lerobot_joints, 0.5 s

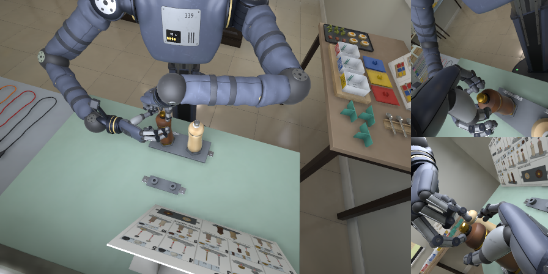R joints 11 53 -44 110 147 -42 -15, 352 -63 149, -50 87 0, 87 50 0, 81, tips 15 -1 125, 24 95 125, 6 95 125, -10 41 62, -22 40 56. L joints 83 17 -87 103 115 -73 -60, 345 -54 184, 0 1 -100, 78 62 1, 38, tips 16 -18 125, 24 -72 125, 6 -71 125, -10 -40 66, -22 -39 59. Torso joints 766. Base. Camera 788 42 711, -55 8 -83, 1 100 9
{"right_j1.pos": 11.5, "right_j2.pos": 52.7, "right_j3.pos": -44.0, "right_j4.pos": 109.8, "right_j5.pos": 146.7, "right_j6.pos": -41.5, "right_j7.pos": -15.0, "right_grip.pos": 85, "right_thumb_x.pos": 15.5, "right_thumb_y.pos": -1.5, "right_thumb_z.pos": 124.8, "right_index_x.pos": 23.6, "right_index_y.pos": 94.6, "right_index_z.pos": 125.0, "right_middle_x.pos": 6.3, "right_middle_y.pos": 94.8, "right_middle_z.pos": 125.0, "right_ring_x.pos": -9.7, "right_ring_y.pos": 40.9, "right_ring_z.pos": 62.2, "right_little_x.pos": -21.8, "right_little_y.pos": 39.9, "right_little_z.pos": 56.3, "left_j1.pos": 83.2, "left_j2.pos": 17.3, "left_j3.pos": -86.9, "left_j4.pos": 102.7, "left_j5.pos": 115.3, "left_j6.pos": -73.1, "left_j7.pos": -60.4, "left_grip.pos": 40, "left_thumb_x.pos": 15.9, "left_thumb_y.pos": -17.8, "left_thumb_z.pos": 124.5, "left_index_x.pos": 23.7, "left_index_y.pos": -71.6, "left_index_z.pos": 125.1, "left_middle_x.pos": 6.5, "left_middle_y.pos": -71.0, "left_middle_z.pos": 125.2, "left_ring_x.pos": -10.0, "left_ring_y.pos": -40.1, "left_ring_z.pos": 66.2, "left_little_x.pos": -21.8, "left_little_y.pos": -39.3, "left_little_z.pos": 58.7, "t1.pos": 765.6, "forward.pos": 0.0, "left.pos": 0.0, "turn_left.pos": 0.0}

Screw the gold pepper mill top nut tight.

{"right_j1.pos": 8.0, "right_j2.pos": 50.9, "right_j3.pos": -33.1, "right_j4.pos": 103.7, "right_j5.pos": 143.5, "right_j6.pos": -52.0, "right_j7.pos": -10.8, "right_grip.pos": 84, "right_thumb_x.pos": 15.0, "right_thumb_y.pos": -0.9, "right_thumb_z.pos": 124.9, "right_index_x.pos": 23.6, "right_index_y.pos": 94.8, "right_index_z.pos": 124.8, "right_middle_x.pos": 6.2, "right_middle_y.pos": 94.8, "right_middle_z.pos": 124.9, "right_ring_x.pos": -9.7, "right_ring_y.pos": 41.0, "right_ring_z.pos": 65.9, "right_little_x.pos": -20.8, "right_little_y.pos": 39.7, "right_little_z.pos": 58.8, "left_j1.pos": 88.5, "left_j2.pos": 27.6, "left_j3.pos": -93.3, "left_j4.pos": 123.3, "left_j5.pos": 82.2, "left_j6.pos": -50.6, "left_j7.pos": 7.2, "left_grip.pos": 36, "left_thumb_x.pos": 15.4, "left_thumb_y.pos": -22.4, "left_thumb_z.pos": 124.6, "left_index_x.pos": 24.1, "left_index_y.pos": -71.4, "left_index_z.pos": 125.2, "left_middle_x.pos": 6.2, "left_middle_y.pos": -70.7, "left_middle_z.pos": 125.1, "left_ring_x.pos": -10.1, "left_ring_y.pos": -40.2, "left_ring_z.pos": 65.6, "left_little_x.pos": -20.8, "left_little_y.pos": -39.2, "left_little_z.pos": 59.6, "t1.pos": 765.7, "forward.pos": 0.1, "left.pos": 0.0, "turn_left.pos": 0.0}
